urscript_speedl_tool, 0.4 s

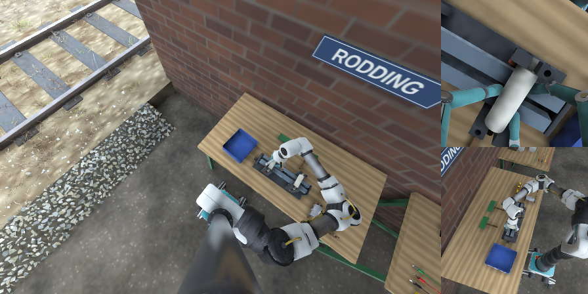R 358 1010 268, 0 100 0, -80 0 60, 40, tips 0 -25 201, 23 13 199, -23 13 199. Base. Camera 1118, 0 93 36, 100 0 0

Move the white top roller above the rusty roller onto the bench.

speedl(in_tool([0.000, 0.000, 0.000, 0.00, 0.00, 0.00]), a=5)
rq_move(195)
set_thumb([0.000, 0.010, -0.003])
set_index([0.013, 0.020, 0.002])
set_middle([-0.015, 0.020, 0.004])
set_base([0.000, 0.000, 0.000])
